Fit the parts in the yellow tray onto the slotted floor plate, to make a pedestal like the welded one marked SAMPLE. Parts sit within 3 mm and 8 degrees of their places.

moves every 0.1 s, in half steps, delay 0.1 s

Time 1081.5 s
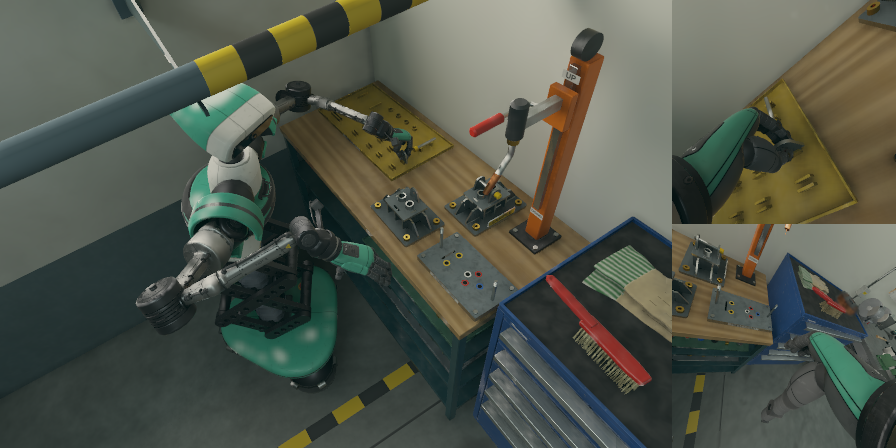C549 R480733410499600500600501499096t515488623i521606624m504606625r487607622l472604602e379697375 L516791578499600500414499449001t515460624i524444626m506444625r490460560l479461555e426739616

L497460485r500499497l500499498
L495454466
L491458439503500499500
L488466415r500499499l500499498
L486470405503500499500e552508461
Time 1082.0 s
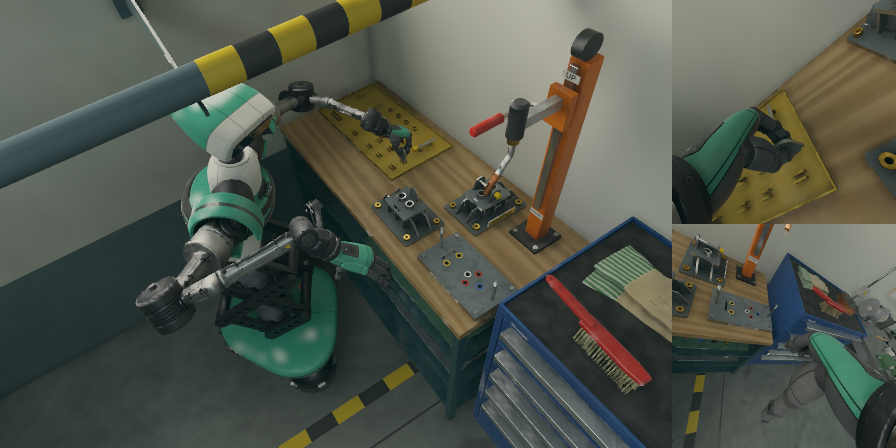C549 R480733410499600500600501499096t515488623i521606624m504606625r487607622l472604602e378697375 L515781566500600501414500449001t515460624i524444626m506444625r490459557l478459552e432740612

L485470402503498499500e555506454
L485468402503498499500r499499499e556506448
L484470404503500499500
L484470404
L484470404503500499500
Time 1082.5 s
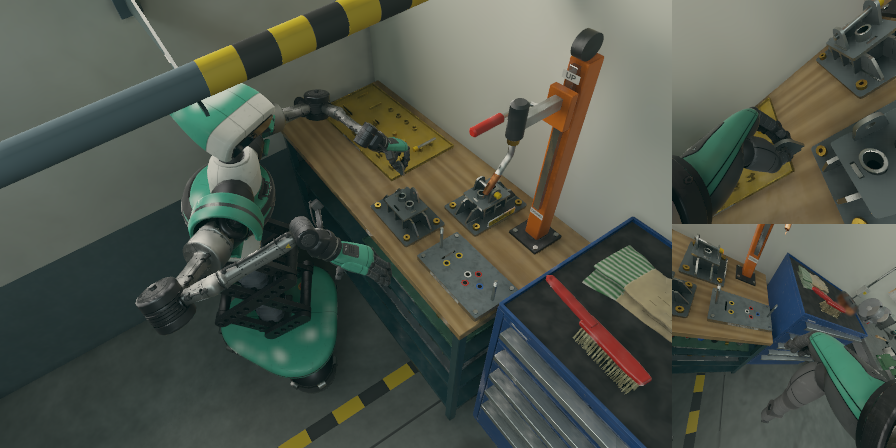C549 R480733410499600500600501499096t515488623i521606624m504606625r487607622l472604602e379697375 L511773540501600503415503448001t515460624i524444626m506444625r490458556l478459551e447742598

L486470405504500500500e554492427
L484470404e553468428
L485470402503500499500e547446430
L485476407e540436431
L488510428e528452447
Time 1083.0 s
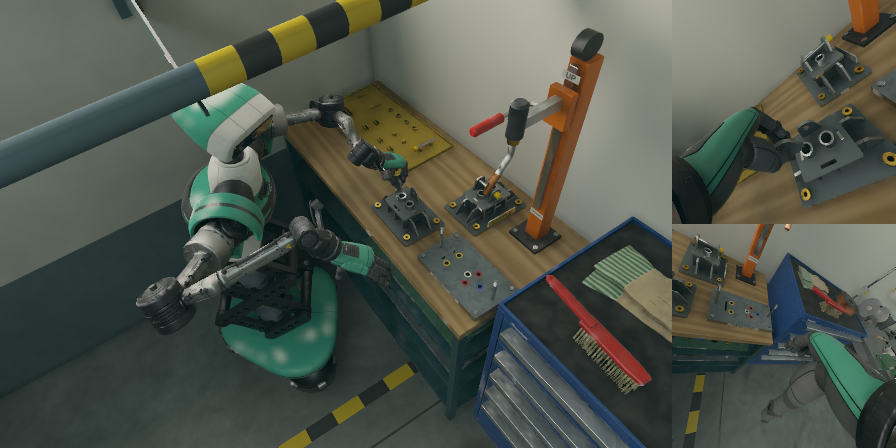C549 R480733410499600500600501499096t515488623i521606624m504606625r487607622l472604602e378697375 L507766514502600507415505448001t515460624i524444626m506444625r490458556l478459551e460732578

L491542452500500500500e516474465
L496546478500500500500e506482483
L500532496e502482496
L499518502e501484503
L499510502e501488503
